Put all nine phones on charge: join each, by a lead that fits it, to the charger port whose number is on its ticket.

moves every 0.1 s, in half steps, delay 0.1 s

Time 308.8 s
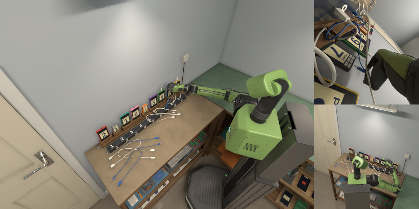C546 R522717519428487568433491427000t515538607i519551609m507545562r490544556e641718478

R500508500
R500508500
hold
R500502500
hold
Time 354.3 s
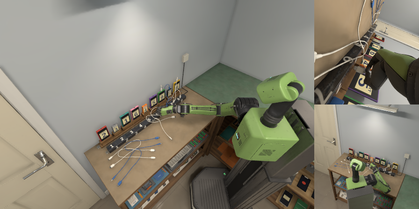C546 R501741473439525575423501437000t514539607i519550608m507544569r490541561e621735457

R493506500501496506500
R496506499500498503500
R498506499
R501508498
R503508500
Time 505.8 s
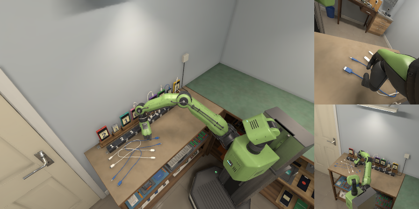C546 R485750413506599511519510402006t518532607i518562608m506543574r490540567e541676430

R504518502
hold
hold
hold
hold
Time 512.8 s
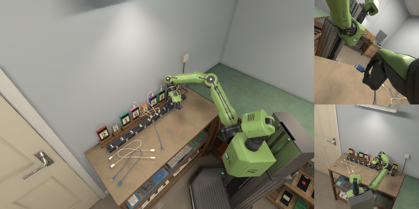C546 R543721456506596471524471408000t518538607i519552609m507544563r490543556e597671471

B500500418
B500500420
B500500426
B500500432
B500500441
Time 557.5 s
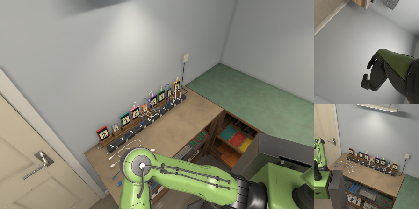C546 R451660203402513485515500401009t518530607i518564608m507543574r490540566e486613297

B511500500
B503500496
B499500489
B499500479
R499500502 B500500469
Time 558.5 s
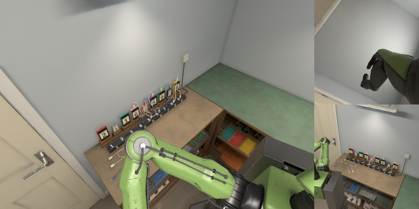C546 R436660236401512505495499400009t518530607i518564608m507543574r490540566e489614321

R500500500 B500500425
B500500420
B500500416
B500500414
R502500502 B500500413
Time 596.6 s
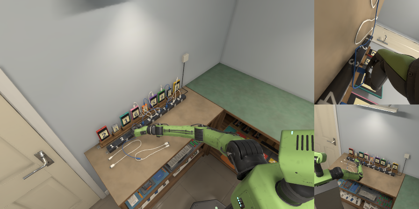C546 R453745429435523573425500434000t513538607i519552610m507545563r490544556e566707388

hold
hold
hold
hold
R498514501
R497518499
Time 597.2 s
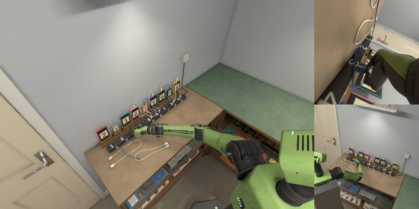C546 R453745429435522573425500434000t513538606i519552610m507545563r490544556e566707387

R498518501499502498500
R498518501
R497514502
R497510502i505479482
Rt506515491i503486488m500499503r500499502
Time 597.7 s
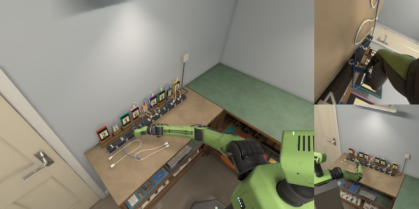C546 R453745429436522573425501434000t513538606i519552610m507545563r490544556e566707387

R497510502500500500500t505503498i501500495m499498507r500497506
Rt504493500i499511498m499500508r500499507
Rt504490501i498512498m500499508r500498507
Rt503489502i498513501m500500505r500499505
Rt503493501i499505501
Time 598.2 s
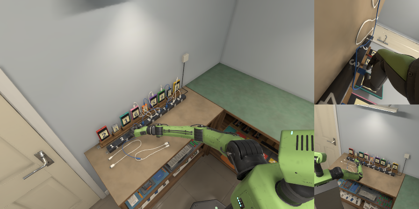C546 R453746429436522573425501434009t515530606i518564607m506543573r490540565e566708387

R501504502t504496500i500501500
R503504501i500498500
R509504499499498498500t504499500
R515502493499494498500t504500499
R530500483498490494500t504501499
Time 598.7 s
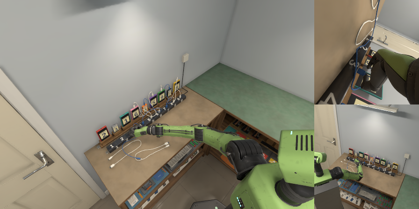C546 R454746429435523572426501433012t517527606i518564608m506544574r490540566e566707388

R540494474498488489500t501502500
R555480467497488481500t498503501
R562468463496490472500
R559456462501508464500
R552452467503524465500
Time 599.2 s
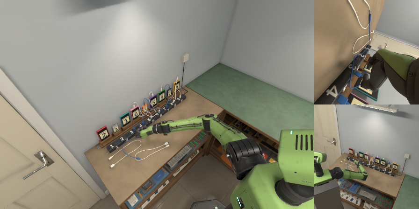C546 R466742422434535566433511427010t518529606i518564608m506544574r490540566e579696399

R535466477504522476500
hold
R504498500
hold
hold
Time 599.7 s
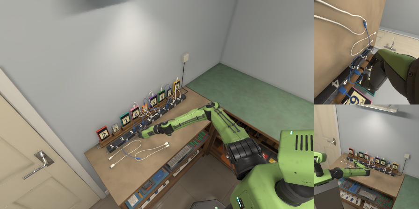C546 R472737418447542574427522436009t518530607i518564608m506544574r490540566e580679407

hold
hold
hold
hold
hold
hold
hold
R500500500
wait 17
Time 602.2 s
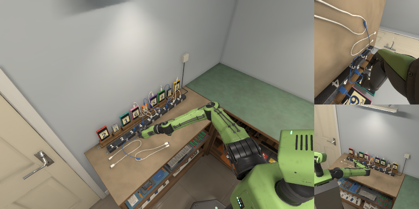C546 R472737418448542574427522436009t518530607i518564608m506544574r490540566e581679407

hold
hold
hold
hold
hold
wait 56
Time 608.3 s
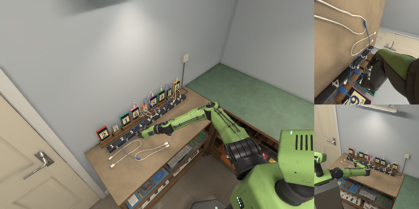C546 R472737418448542574427522436009t518530607i518564608m506544574r490540566e581679407

hold
hold
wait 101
B500500510
B500500527
R498500497 B500500545
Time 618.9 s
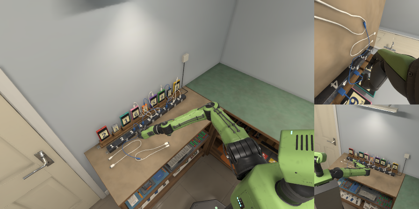C546 R469737415445542572429522433009t518530607i518564608m506544574r490540566e577679406

B500500551
B500500546
B500500530
hold
R502500504
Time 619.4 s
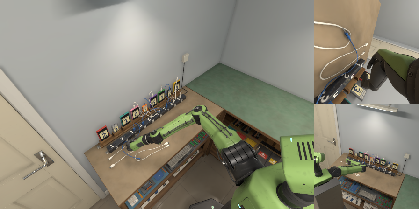C546 R453737395436542565438522425009t518530606i518564608m506544574r490540566e562680401

R502500504
hold
hold
hold
hold
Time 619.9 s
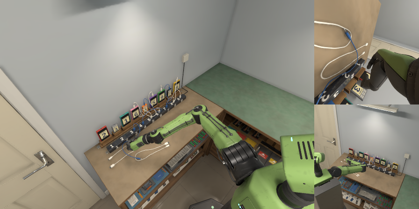C546 R453737396437542565438522425009t518530606i518564608m506544574r490540566e562679401

hold
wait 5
R495494498494494501500t499502500i500498500
R489486496487486501500t500502499i501497499r500500499
R484476494480476498500t499502500i500498500r501500500
R483468490473472494500t501503498i501496498r500500499
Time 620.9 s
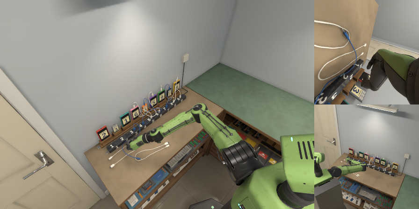C546 R452735395433545558443518420007t518532606i518562607m506544574r490540566e560673403

R484464488470470491500t500500501i500500501r500500501
R487460486470472487500t500502499i500497499r500500499
R492456486470474482500t499499501i499501501r500500501
R496450486469476479500t500499500
R501444487471478473500
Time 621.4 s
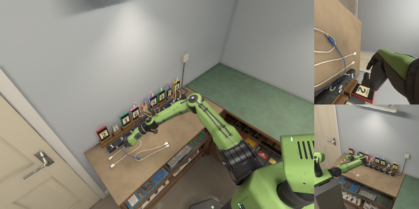C546 R448726391428564527465500406004t517533606i518561607m506544574r490540566e551654403

R505436487473478468500
R506428484476482460500
R508420483482486453500
R505414481490490448500
R501412478498496444500
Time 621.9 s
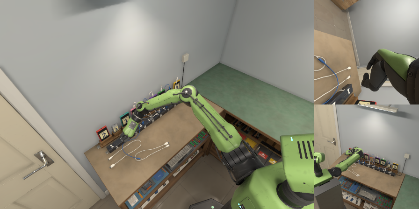C546 R450711387448585502477489403006t518532606i518562608m506544574r490540566e540639398

R498412475503504442500
R495418474507508442500
R494434476509510455500
R496454480508510468500
R498476490504506483500
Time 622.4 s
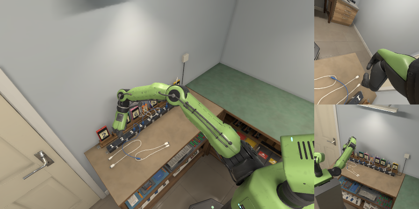C546 R451690381495600506471504404006t518532606i518562608m506544574r490540566e521622379

hold
hold
R501500502500500500500
hold
hold
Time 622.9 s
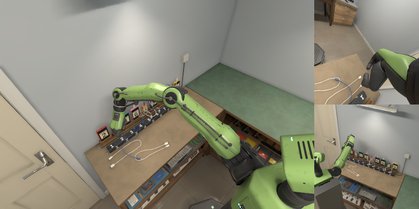C546 R451688380500600507470506405006t518532606i518562608m506544574r490540566e520622377

hold
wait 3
R499502498
R499510498e500510500
R500520500e500522500
R500530500e500532500
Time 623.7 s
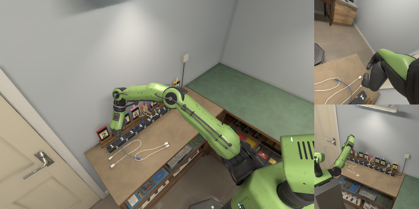C546 R451689380500600507470507405006t518532606i518562608m506544574r490540566e520622377

R500540500e500538500
R500550500e500544500
R500554500e500548500
R500552500e500548500
R499550498e500548500
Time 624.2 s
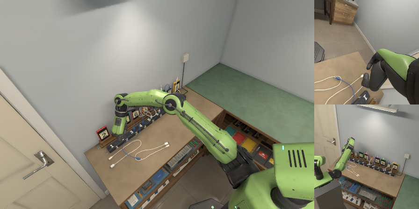C546 R451700380500600507470507405006t518532606i518562608m506544574r490540566e520633378

R499546498e500546500
R500548500e500548500
R500548500e500548500
R500548500e500546500
R500546500e500546500
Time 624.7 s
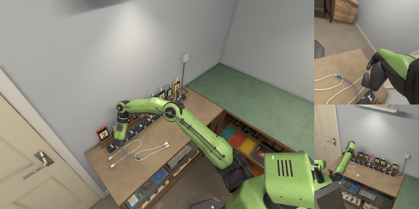C546 R451714380500600507470507405006t518532606i518562608m506544574r490540566e520648378

R500546500e500546500
R499546498e500546500
R499546498e500546500
R500546500e500546500
R500544500e500546500
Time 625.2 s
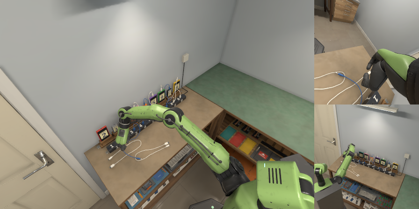C546 R451726380500600507470507405006t518532606i518562608m506544574r490540566e520660378

R500546500e500546500
R500548500e500546500
R500548500e500546500
R500546500e500546500
R499542498e500544500
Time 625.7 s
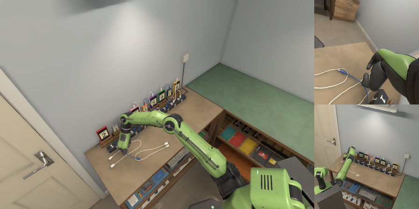C546 R451738380500600507470507405006t518532606i518562608m506544574r490540566e520672378

R499536498e499542498
R500526500e499534498
R500516500e499522498
hold
hold
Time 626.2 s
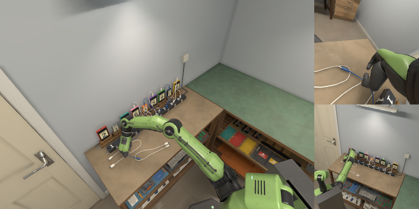C546 R451745380500600507470507405006t518532606i518562608m506544574r490540566e520679377

hold
hold
hold
hold
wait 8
R507528497
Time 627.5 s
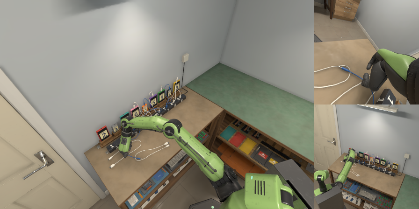C546 R451745380500600507470507405006t518532606i518562608m506544574r490540566e520679377

R514552496499498498500
R512546497
hold
R502502499
hold
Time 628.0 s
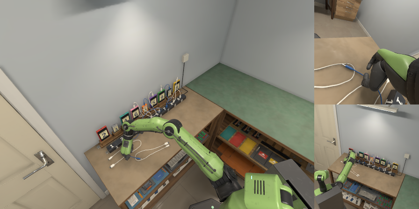C546 R453753380501600507471506405006t518532606i518562608m506544574r490540566e520681379

hold
hold
hold
hold
hold
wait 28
